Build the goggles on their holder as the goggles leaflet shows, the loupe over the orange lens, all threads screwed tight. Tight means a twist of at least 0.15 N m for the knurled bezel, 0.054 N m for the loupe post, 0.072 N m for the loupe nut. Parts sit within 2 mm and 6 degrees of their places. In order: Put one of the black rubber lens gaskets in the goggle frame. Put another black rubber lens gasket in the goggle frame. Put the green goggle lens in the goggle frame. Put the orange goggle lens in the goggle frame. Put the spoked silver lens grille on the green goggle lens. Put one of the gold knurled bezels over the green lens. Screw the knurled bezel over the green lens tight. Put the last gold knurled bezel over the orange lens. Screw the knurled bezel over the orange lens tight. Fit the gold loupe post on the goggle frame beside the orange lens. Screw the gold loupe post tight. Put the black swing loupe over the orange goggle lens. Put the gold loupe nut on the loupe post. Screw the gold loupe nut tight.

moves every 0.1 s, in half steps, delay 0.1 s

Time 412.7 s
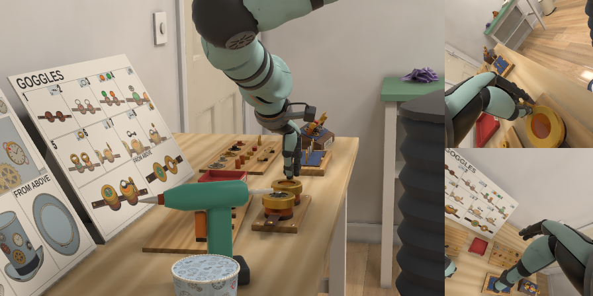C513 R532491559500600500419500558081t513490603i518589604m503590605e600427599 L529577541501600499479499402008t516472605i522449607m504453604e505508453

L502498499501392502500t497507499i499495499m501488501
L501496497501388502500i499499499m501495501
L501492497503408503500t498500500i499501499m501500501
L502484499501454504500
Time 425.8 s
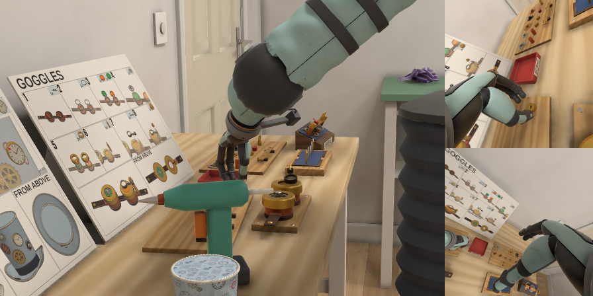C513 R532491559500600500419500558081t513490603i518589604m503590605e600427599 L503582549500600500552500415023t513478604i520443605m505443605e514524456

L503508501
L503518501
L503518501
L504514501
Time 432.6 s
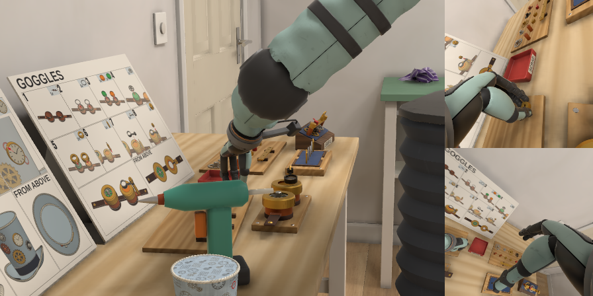C513 R532491559500600500419500558081t513490603i518589604m503590605e600427599 L504587550500600500552501415009t513474605i521453606m506453606e516526457

Li499505498m500504498
Lt501492498
Lm500503499
hold
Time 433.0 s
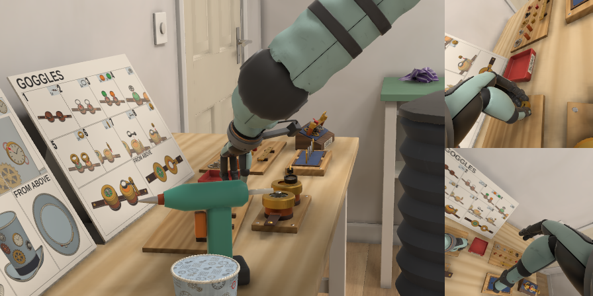C513 R532491559500600500419500558081t513490603i518589604m503590605e600427599 L504588550500600500552500415007t513473604i521452606m505453605e516526457

hold
L504492499
L504486499
L502480499
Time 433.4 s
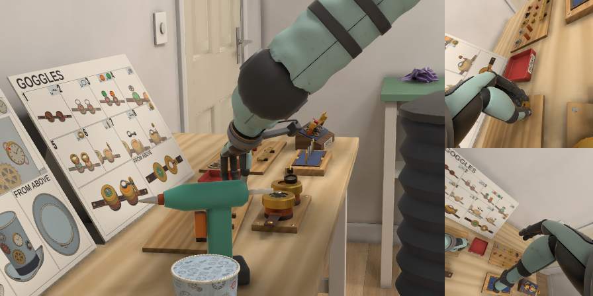C513 R532491559500600500419500558081t513490603i518589604m503590605e600427599 L504587549500600500552500415007t513473604i521452606m505453605e516526457

L500476500
L502480499
L504482499498502501500
L510470497498514501500
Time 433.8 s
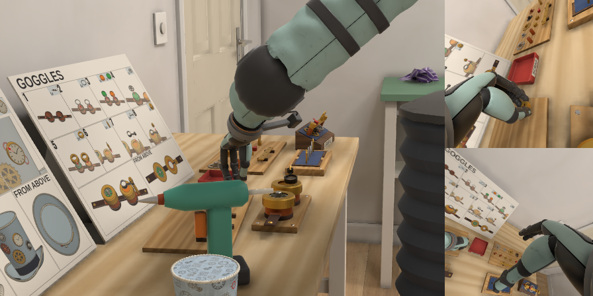C513 R532491559500600500419500558081t513490603i518589604m503590605e600427599 L504583549500600500552500415007t513473604i521452606m505453605e515524456

L520456496500526500500
L529458491500530500500
L538464488499532498500
L550464484499536498500
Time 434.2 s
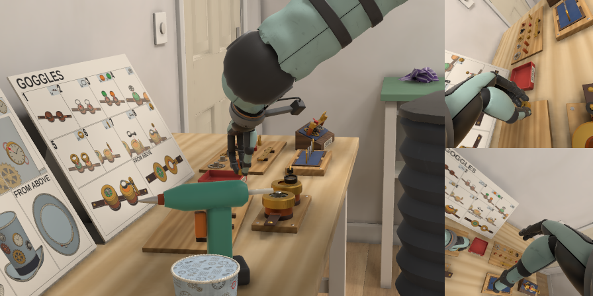C513 R532491559500600500419500558081t513490603i518589604m503590605e600427599 L509575548499600500535500406007t513473604i521452606m505453605e510518453

L558462484499536498500
L565462480500536500500
L568468476500536500500
L557488480499534498500
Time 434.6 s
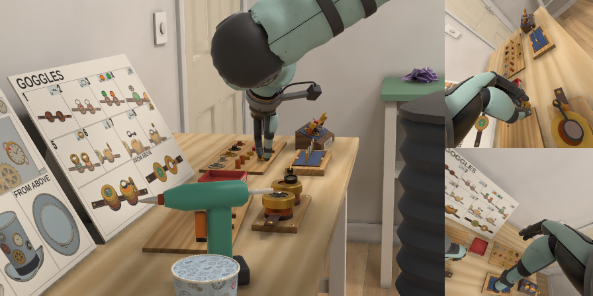C513 R532491559500600500419500558081t513490603i518589604m503590605e600427599 L520569545499600500512500401007t513473604i521452606m505453605e507514450

L541508485499530498500
L524516490499518498500
L510514497
L504508501
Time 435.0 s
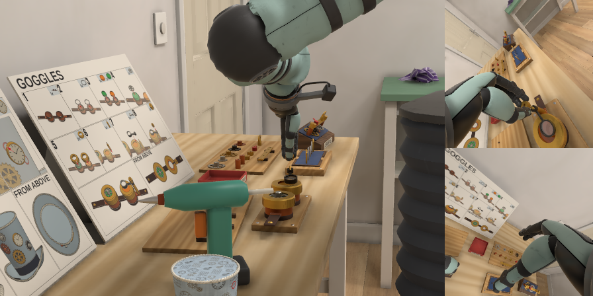C513 R532491559500600500419500558081t513490603i518589604m503590605e600427599 L529569541500600500491500400007t513473604i521452606m505453605e507512449

hold
L502496499
hold
hold
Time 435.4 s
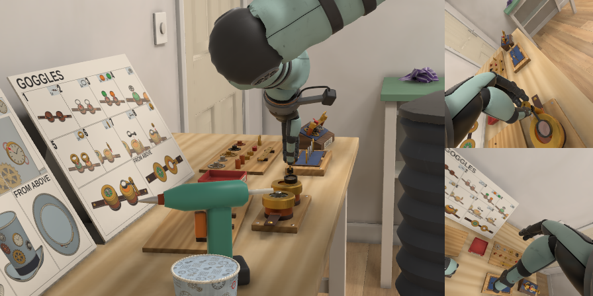C513 R532491559500600500419500558081t513490603i518589604m503590605e600427599 L529570541500600500491500400007t513473604i521452606m505453605e507513449

hold
L501500502
L501502502
L500502500501500502500
L502500499
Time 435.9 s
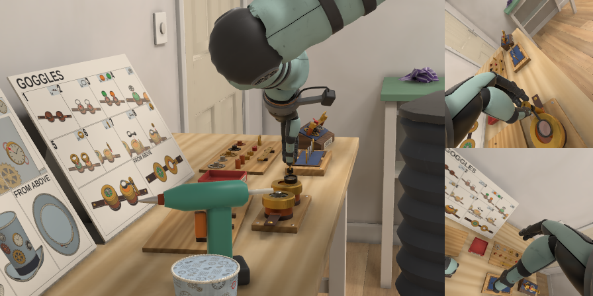C513 R532491559500600500419500558081t513490603i518589604m503590605e600427599 L529571542500600500491500400007t513473604i521452606m505453605e507513449

hold
hold
hold
L503502501
L503504501
